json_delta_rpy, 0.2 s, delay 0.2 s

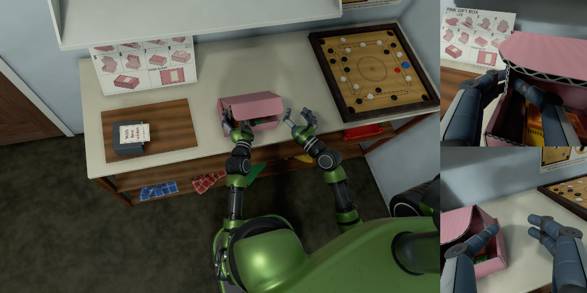R 546 -165 921, 94 -20 -26, -23 -97 -9, 46, tips 0 -32 145, 12 30 146, -12 31 147. L 616 93 880, 98 18 -8, 18 -98 2, 0, tips 0 2 140, 12 -12 145, -12 -12 145. Base. Camera 110 354 1900, 34 -17 -93, -24 -97 9

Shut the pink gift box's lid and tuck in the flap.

{"right": {"position": {"x": 2.7, "y": 2.0, "z": 9.6}, "rotation": {"roll": 2.0, "pitch": 4.0, "yaw": -1.1}, "grip": 0.47, "thumb": {"thumb_x": 0.0, "thumb_y": -3.0, "thumb_z": 0.0}, "index": {"index_x": 0.0, "index_y": 2.8, "index_z": 0.0}, "middle": {"middle_x": 0.0, "middle_y": 2.9, "middle_z": 0.0}}}
